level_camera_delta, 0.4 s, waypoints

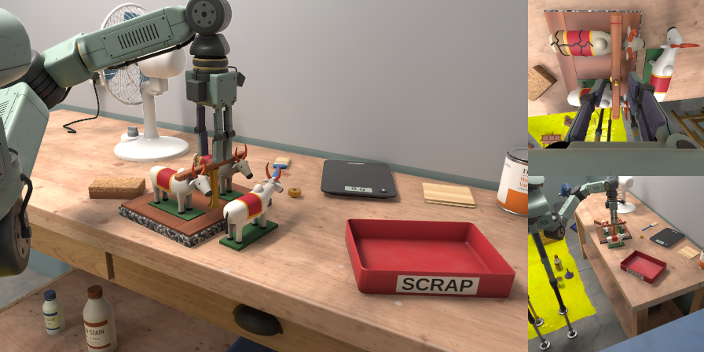R -95 272 836, 0 100 0, 78 0 -62, 38. Base. Camera 417, 1 36 93, 100 -2 0

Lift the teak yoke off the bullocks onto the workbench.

R501518500500499500500 B500500500
